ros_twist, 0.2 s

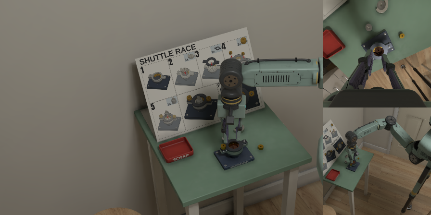R 662 292 106, 0 0 -100, -22 -98 0, 24. Base. Camera -592 478 1304, 77 2 -64, -5 -99 -9

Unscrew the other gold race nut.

twist: {linear: {x: -0.031, y: 0.101, z: -0.028}, angular: {x: 0.04, y: 0.00, z: -1.62}}
gripper: {position: 0.024}
cmd_vel: {linear: {x: 0.000, y: 0.000}, angular: {z: 0.00}}
